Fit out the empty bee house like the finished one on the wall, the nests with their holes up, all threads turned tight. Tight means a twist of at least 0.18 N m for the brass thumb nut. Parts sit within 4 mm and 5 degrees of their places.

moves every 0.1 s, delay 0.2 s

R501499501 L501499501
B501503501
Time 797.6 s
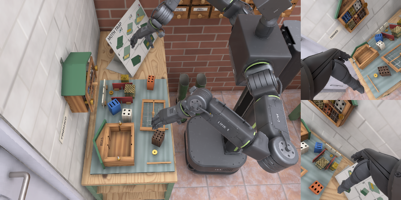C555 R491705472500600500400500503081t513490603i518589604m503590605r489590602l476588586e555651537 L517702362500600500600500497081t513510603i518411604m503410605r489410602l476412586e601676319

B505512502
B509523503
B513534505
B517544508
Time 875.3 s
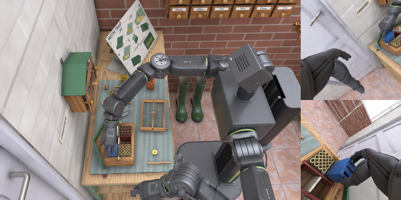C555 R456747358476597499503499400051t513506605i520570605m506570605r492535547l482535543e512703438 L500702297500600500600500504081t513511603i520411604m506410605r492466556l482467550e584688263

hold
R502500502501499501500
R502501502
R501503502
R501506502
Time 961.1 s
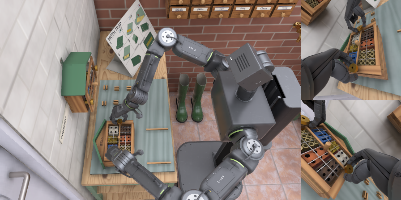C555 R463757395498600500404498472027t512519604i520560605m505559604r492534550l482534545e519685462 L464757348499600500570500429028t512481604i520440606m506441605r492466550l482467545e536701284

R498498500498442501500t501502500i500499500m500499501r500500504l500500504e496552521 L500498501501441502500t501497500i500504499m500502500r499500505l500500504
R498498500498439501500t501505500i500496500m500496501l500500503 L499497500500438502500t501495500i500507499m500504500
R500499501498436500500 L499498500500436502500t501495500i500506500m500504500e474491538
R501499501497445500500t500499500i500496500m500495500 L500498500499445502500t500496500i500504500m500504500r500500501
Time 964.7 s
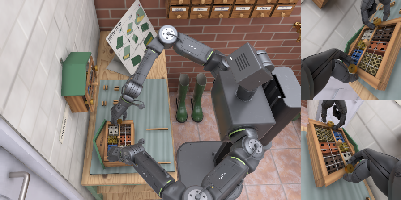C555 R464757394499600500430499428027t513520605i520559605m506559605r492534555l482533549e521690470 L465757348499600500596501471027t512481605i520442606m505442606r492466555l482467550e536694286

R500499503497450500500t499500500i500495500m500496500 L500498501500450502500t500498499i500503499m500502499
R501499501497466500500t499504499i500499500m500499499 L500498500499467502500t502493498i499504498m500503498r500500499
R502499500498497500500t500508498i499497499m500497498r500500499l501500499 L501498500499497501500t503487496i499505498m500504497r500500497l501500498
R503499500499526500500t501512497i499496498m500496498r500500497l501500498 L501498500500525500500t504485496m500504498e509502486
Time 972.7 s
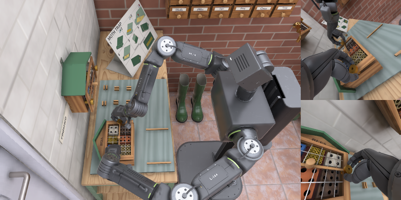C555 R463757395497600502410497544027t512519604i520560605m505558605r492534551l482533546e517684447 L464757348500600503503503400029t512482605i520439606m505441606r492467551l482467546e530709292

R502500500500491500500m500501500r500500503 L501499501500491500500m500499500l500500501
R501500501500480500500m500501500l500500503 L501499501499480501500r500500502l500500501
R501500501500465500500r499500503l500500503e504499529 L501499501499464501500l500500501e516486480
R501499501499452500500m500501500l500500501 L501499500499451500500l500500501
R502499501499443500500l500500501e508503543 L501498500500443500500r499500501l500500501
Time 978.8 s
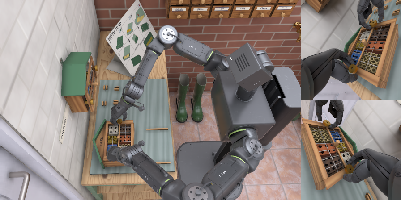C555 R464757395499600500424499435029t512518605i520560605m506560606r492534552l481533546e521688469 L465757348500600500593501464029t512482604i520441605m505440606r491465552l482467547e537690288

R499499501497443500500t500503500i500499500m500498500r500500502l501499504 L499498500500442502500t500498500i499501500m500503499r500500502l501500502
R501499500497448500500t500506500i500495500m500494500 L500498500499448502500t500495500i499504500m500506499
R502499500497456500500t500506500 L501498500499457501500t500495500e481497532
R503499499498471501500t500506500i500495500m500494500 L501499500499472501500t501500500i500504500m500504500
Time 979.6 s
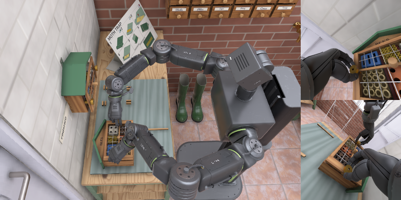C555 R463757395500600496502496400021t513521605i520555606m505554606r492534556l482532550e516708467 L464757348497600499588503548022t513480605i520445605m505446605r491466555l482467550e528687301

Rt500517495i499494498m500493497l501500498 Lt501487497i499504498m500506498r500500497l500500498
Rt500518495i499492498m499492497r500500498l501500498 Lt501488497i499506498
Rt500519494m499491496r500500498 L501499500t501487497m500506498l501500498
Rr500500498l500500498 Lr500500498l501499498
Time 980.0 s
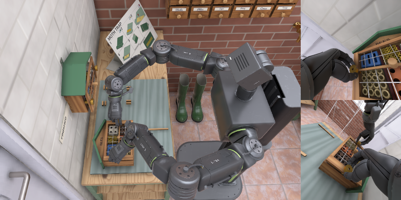C555 R463757395500600496502496400019t513523604i520555605m505554605r492534553l483533548e516709467 L464757348497600498587503549019t513478604i520445605m505446605r491466554l482467548e528687302

R501499499r500500498l500500498 Lt501487496m500506497r500500498
L501499499r500500498l500500498
Rm501492497r500500498l500501498 Lt501486496i499506498m500507497r500500498l500500498
Lr500500498
Lr500499498l500500498
Rr500501499l500501499 Lt502485496r500499498l500499498
Li499507498
Lr500499499
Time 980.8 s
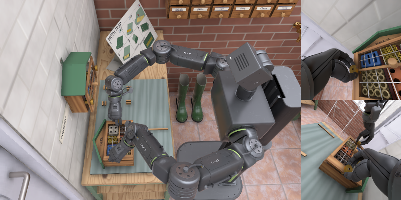C555 R463757395500600496502496400019t513523605i520555605m505554605r492534548l482534543e516709467 L464757348497600498587503549019t513477604i520445605m505447605r492465548l482465543e528687302

R502499499500503500500 L501499499500503500500t501484495m500508497r500499499
R502499499500509500500t499519494r500501499l500501500 L501499498500509500500
R502499498500518500500 L501499498500518500500t501483495
R502499499501526501500 L501499498500526500500t501482494
R501499499501532501500e507479513 L500499499500532500500i499508498e513503478
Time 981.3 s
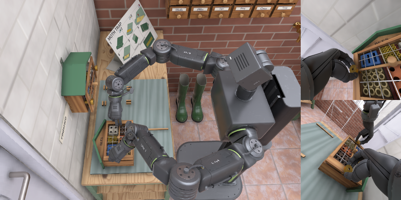C555 R463757395500600497494497400018t512523604i520554605m506554605r492535547l482535543e517708469 L464757348497600499591503542019t513477604i520446605m505447605r492464547l482465543e529688299

R501499499500535500500 L500499499500535500500
R501499499499536500500t504519494r499501500 L500499499501536500500
R500499499499536500500e505465498 L500499499501536500500e513504481
R501499500499536500500t508518494 L501499499501536500500
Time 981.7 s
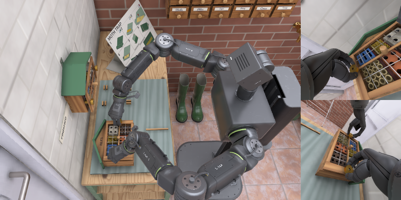C555 R463757394499600498457497410018t507524604i520553605m506555605r492535547l482535543e519700473 L464757348498600499600502506018t514477604i520445605m505447605r492464547l482465543e533689292

R501499500500536500500 L501499500500537501500
R501498500500532500500t510519494m499490496 L501499500500532501500
R501498500500522500500 L501499500501522501500t499484495m500509496
R501499500500497500500 L501499500500497500500
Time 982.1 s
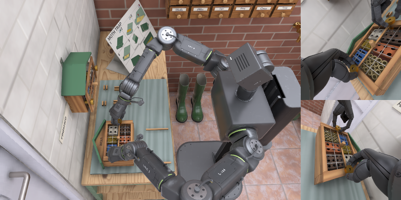C555 R463757394498600498426497433018t507524604i520553605m506555605r491536547l482535543e521688470 L464757348498600500594502466018t514476604i520445605m505446605r492464547l482465543e537690287

Rt512519494
hold
hold
hold
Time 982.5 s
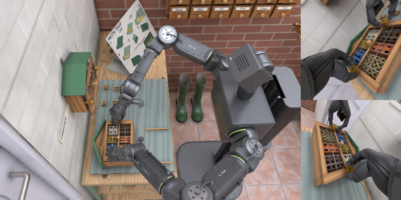C555 R463757394498600498428498431018t509524604i521553605m506556606r491536547l482535543e521688470 L464757348498600501595502468019t512477604i520445605m506446605r492464547l482465543e537690287

Rt508515496i498494498m499491497 L502500501500508500500
Rt503506499i499498499m500496499 L502500501501516501500
Rt500499500i500501500m500501500 L502500501501526501500
Rt500499500m500501500 L502499501501532501500
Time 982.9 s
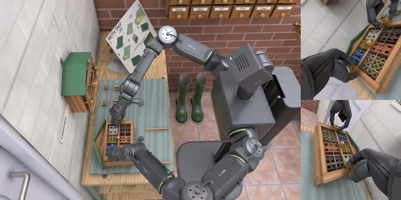C555 R463757394498600498428497431019t510523604i520554605m506556606r491536547l482535543e521689470 L464757348498600501592503462019t512477604i520445605m506446605r492464547l482465543e537691287

Rt501499500i500502500m500502500 L501499501500536500500
Rt501499500i500502500m500502500 L501499501500537500500
Rt501497500i500504500m500504500 L502499501501538500500t502484495m499510496
Rt501496500 L502499501501538501500
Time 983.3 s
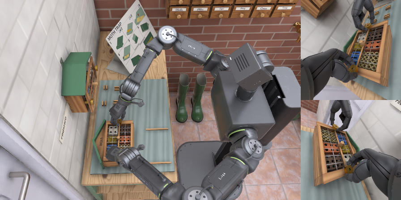C555 R463757394498600498428498431023t509521604i521556605m506558606r491536547l482535543e521689470 L464757348498600501575502434019t512477604i520445605m506446605r492464547l482465543e538694285

Rt501498500r500500501l500500501 L502499501501539501500
Rt501499500i500501500l500499503 L502499502501539501500e483520517
Rt502501500m500500499r500498505l501498504 L502499502501539501500
R502499501i499501500r500499503l500499503 L503499502501537501500t497483495m500508497
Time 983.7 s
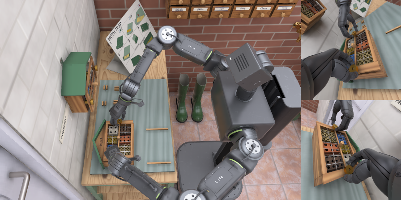C555 R463757394498600498428498431030t510518604i521559605m506561606r491536548l481535544e521688470 L464757348499600503536503407018t515477604i520445605m504447605r492464547l482465543e534705287

Rm499499500 L503499502500526500500
Rt501500500r500500502l500500501 L503499501500515500500
Rl500500501 Lt494483495
Rl500500501 L502499501500499500500
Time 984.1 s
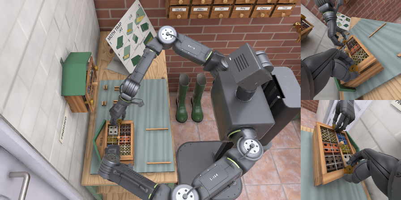C555 R463757394498600498428498431029t512519604i520560605m505560605r491535552l481534547e521688470 L464757348500600504505504400018t517477604i520445605m504448605r492464547l482465543e530708292

Rr500500502l501500501
hold
hold
Rr500500501l500499501
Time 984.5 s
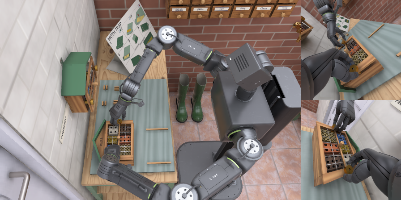C555 R463757394498600498428498431029t512518604i520560605m505560606r491534554l482534548e521688470 L464757348500600505506505400018t513477604i520445605m504448605r492464547l482465543e530709292

L502499501500500500500
Rr500499501
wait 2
R501499501499496501500 L502499501498496501500t500486496i499507498m501505497
R501499502499492501500 L503499501497492501500t500494499i500503499m501502499
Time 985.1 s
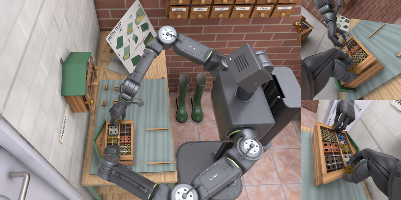C555 R463757394498600498428498431029t512518604i520560605m505560606r491534555l482533550e521689470 L464757348501600505506505400018t511477604i520445605m504448605r492464547l482465543e530709292

R501499502499489501500 L503499501497485501500t500501500i500499500m499500500
R501499502499488500500 L503499501498479501500t500501500i500499500m499499500
R501499501500487500500 L502499500499469501500t500501500i500498500m500498500
R501499500500487500500 L502499500500460500500t501501500i500497500m500498500e515481484
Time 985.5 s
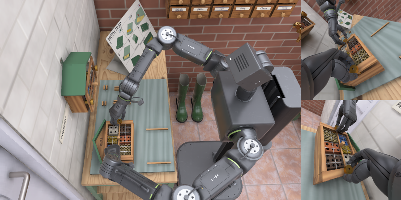C555 R463757395498600497435496424029t512518604i520560605m505560606r491533556l482533550e521692472 L464757348499600503519503402021t510479604i520444605m503447605r492464547l482465543e532707289

R501500500500486500500 L502499500500454500500t501503500i500497500m500497500
R501500500500486500500 L502498500500452501500m500497500
R501500501500486500500 L501498501500452501500t500501500m500498500
R501499501499487500500 L501498501501452501500t502495500i500502500m502502500r500502508l501502507e501464510
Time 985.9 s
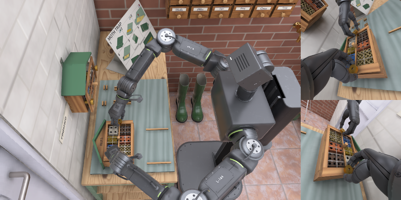C555 R463757394498600497448497415029t512518604i520560605m505560606r491533556l482533550e520697473 L464757348499600501563501422027t511481604i520441605m503444605r492464547l482465543e537699285

R501499500499487500500 L501498501501457501500t502494500i500504500m502504500
R501499500500487500500 L501498501501464501500t501494500l500501506
R502500500500491500500 L501498500501476501500t501500500i500504500m500499500
R502500500 Lt501496499i500501500m500502499
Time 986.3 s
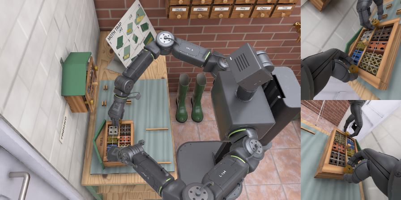C555 R463757395499600497462496408029t512518604i520560605m505560606r491533556l482533550e519701473 L464757348498600500592502461022t512478605i520443605m505445605r492466555l482467549e537690287

L501499500t503486496i499504498m500507497r500500499l500500499
Lt503477492i499508497m500510496r500500497l501500498
L501499501500499500500t504476491i498510497m499510496
Li498511497m499510496r500500498l501500498
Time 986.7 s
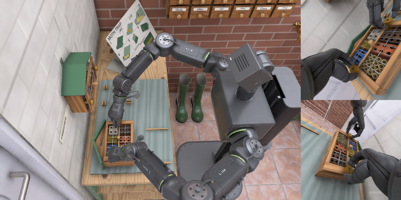C555 R463757394499600497465496406029t512518604i520560605m505560606r491533556l482533550e519702473 L464757348497600500596503472019t511477604i520445605m506446604r492466554l482467549e537689288

Lr500500498l500500498
Lr500500498l500500498
L500499502500503500500r500500498l500500498
L500499502500508500500
L500499503500513500500r500500498l500499498
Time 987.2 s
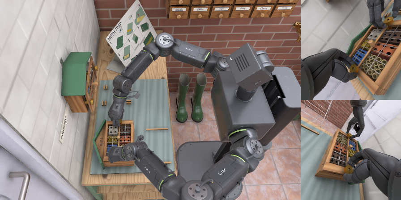C555 R463757394499600497465496406029t512518604i520560605m505560606r491533556l482533550e519702473 L464757348497600500596503472018t511476604i520445605m505447604r492466551l482467547e537689288

L500499503500516500500
L501499503500517500500
L501499503501517501500m500508497r500499499l500499499
L501499503501518501500
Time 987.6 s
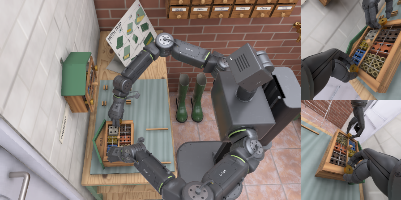C555 R463757394499600497465497406029t512518604i520560605m505560606r491533556l482533550e519702473 L464757348497600501591503460018t513476604i519445605m504448604r492466549l482466544e537690287

L501498503501518500500
L502499503500518500500t500477491r500499499l500499499
L502499504500518500500
L502499504500516500500t497477491m501506497e498508500
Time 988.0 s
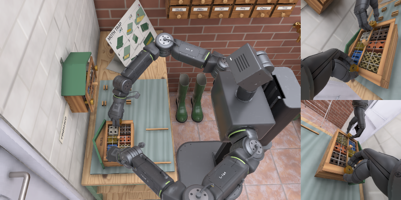C555 R463757394499600497465497406029t512518604i520560605m505560606r491533556l482533550e519702473 L464757348498600502582503443017t516476604i519444605m504449604r492465548l482465543e538693285

L502499503500512500500e497507501
L502498504500509500500t496478492i500513496m501505498r499499500
L502498504500507500500
Rt500501500 L502498503500507500500t495478492
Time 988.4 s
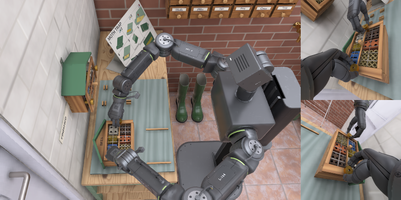C555 R463757394499600497465497406030t512518604i520560605m505560605r491533556l482533550e519702473 L464757348498600502572503430017t516476604i519443605m504449604r492465547l482464543e537696285

L501499501500499500500
Lt494477491
Rt500502500 L502499502t499477492i498514496m500505498
Lt504481493i498515495
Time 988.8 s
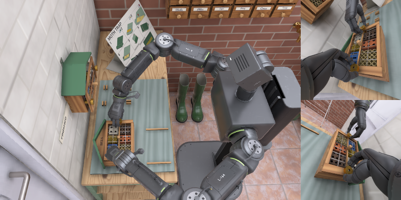C555 R463757394499600497465497406030t512518604i520560605m505560606r491533556l482533550e519702473 L464757348498600502569503427015t512475604i520444605m505450604r491464547l482464543e537696285

Lt510484495i498512497m500506498
Lt510490497m500505498
Rt500501500 L502499500t509491498m500504499
L502499501500500500500t509490497i498510497m500505498
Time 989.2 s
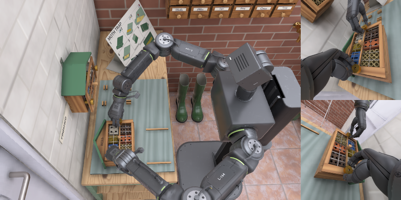C555 R463757395499600497465497406029t513518605i520560605m505560606r491533556l482533550e519702473 L464757348498600502571503429000t505463600i520448605m505454603r491464547l482464543e537696285

hold
Li499511497m500506498
Rt501500500i500502500m500502500 Lt508491497i499509497m499505498
Rt500499500 Lt508500500i499503499m500497500r500501502l500500501
Lt507513503i500494500m500488502r500501503l501501503
Lt506519503i500490500m500484502r500501504l501502506
Lt507520503i500490500l501502505
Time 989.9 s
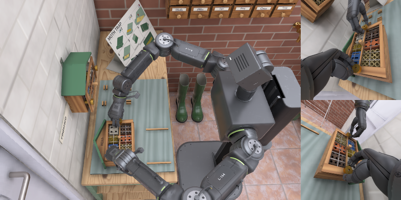C555 R463757394499600497465497406032t513517605i520562605m505562606r491533556l482533550e519702473 L463757348498600502571503430005t507466602i520447605m505450604r491465549l482465544e537696285

Lt507515501i500494500
Lt503507500i500498500r500500502l500501502
Lt499500500
Lt499497500r500500502
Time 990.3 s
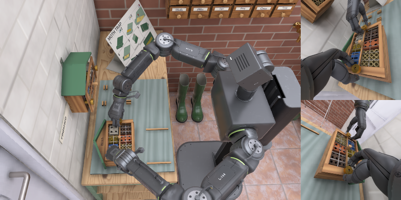C555 R463757395499600497465496406032t513517605i520562605m505562606r491533556l482533550e519702473 L464757348498600502571503429036t514487604i520437605m505438605r491465552l482467549e537696285

Lt499497500
Lr500500501
hold
Lr500501501
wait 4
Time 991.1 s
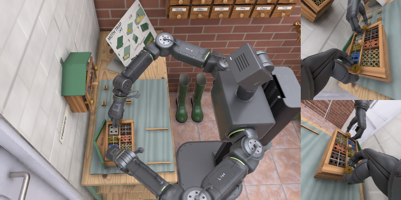C555 R463757394499600497465496406032t513517605i520562605m505562606r491533556l482533550e519702473 L464757348498600502571503429034t513484604i520437605m505438605r491466555l482467550e537696285

L501500501
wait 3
R501499501t500502499m500499499 L506499502500501500500t500499500m500501500
R501499502500499500500t500507499i500498500m500497499r500500499l501500500 L510499504501502501500t500493499i500503500m500504499
R501499502500498500500t500501500m500499500r500501500 Lt500498500i500502500m500502500
Rt500503500i500499500m500499500 L506499502t500494499i500503499m500503499
R501499501500498501500t500510498i500496499m500496499r500500499l500500499 L503499501500501500500t500501500i500501500m500499500
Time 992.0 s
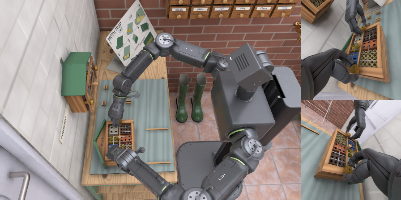C555 R463757395499600497466496406028t513519604i520561605m505560605r491534555l482533550e519703473 L466757349497600502570503428028t513480604i520439605m505441605r491466555l482467550e538696284

R501499501500498501500t501520494i499491498m500490497r500500497l500500498 L502499501500502500500
Rt502524492i499489498m500489497
R501499499500499500500r500500498l501500498
Rt501522492i499490497m500491497r500500498l501501498
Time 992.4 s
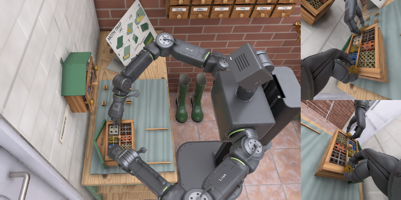C555 R463757396499600497468496405019t514524604i519556604m505555604r491534553l482533548e519703473 L466757349497600502569504427028t513481604i520440605m505440605r491466555l482467550e538696284

Rr500500498
Rt501523492r500500498l500500498
Rr500500498l500500498
R501499499500503500500
R501499498500509500500t501523491i499491498r500501498l500501498
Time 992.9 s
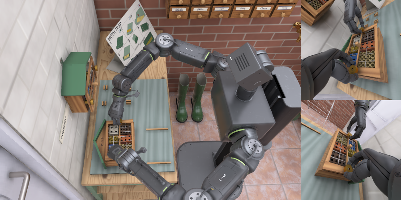C555 R463757395499600497468497405018t514524604i520555604m505554604r492534550l482534545e519703473 L466757349497600503568504427028t513481604i520440605m505440605r491466555l482467550e538696284

R501499498500515500500
R501499498500518500500
R501499498499519500500
R501499498499519501500r500501499e502479496
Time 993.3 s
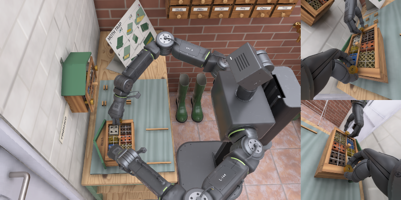C555 R463757395499600497456497410018t512524604i520554605m505554604r492535548l482534543e520700474 L466757349497600503568504427028t513481604i520440605m505440605r491466555l482467550e538696284

R501499499500520501500
R500499499500520500500t506524491l500501500
R500499499500520500500
R500499499500520500500t509524491r500501499
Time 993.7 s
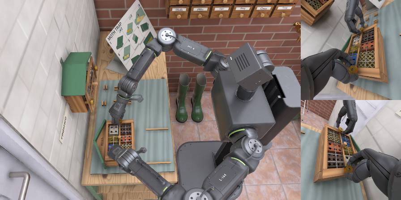C555 R463757395498600497438497422018t509524604i520554605m506555604r492536548l482535543e521693473 L466757349497600503568504427028t513481604i520440605m505440605r491466555l482467550e538697284

R500499499500517501500
Rt511524491m499490496
hold
Rt512524491i498492497m499492497
